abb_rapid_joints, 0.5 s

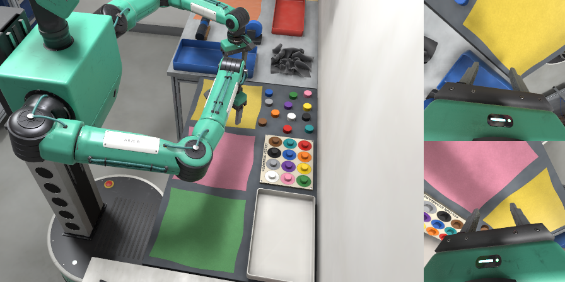R joints 76 -7 -84 80 75 -94 30, 508 186 87, 0 0 -100, -83 56 0, 71. L joints 38 76 -40 111 79 -93 -25, 483 470 93, 0 0 -100, -82 -57 0, 71. Torso joints 605. Base. Camera 637 -817 1092, -13 65 -75, 98 19 0
T_ROB_R: MoveAbsJ [76.4,-6.9,-84.5,79.5,75.3,-94.5,29.5], vmax, fine, tool0;
T_ROB_R: g_MoveTo 71.0;
T_ROB_L: MoveAbsJ [38.5,76.0,-40.5,111.3,79.3,-93.0,-25.2], vmax, fine, tool0;
T_ROB_L: g_MoveTo 71.0;
Set_torso [605.0];
Set_base [0.0,0.0,0.0];

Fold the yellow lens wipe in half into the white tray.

T_ROB_R: MoveAbsJ [75.3,-10.3,-88.4,76.6,75.0,-90.6,11.3], vmax, fine, tool0;
T_ROB_R: g_MoveTo 59.0;
T_ROB_L: MoveAbsJ [36.6,74.2,-43.0,111.7,76.1,-89.6,-42.5], vmax, fine, tool0;
T_ROB_L: g_MoveTo 59.0;
Set_torso [606.2];
Set_base [0.1,0.1,0.0];
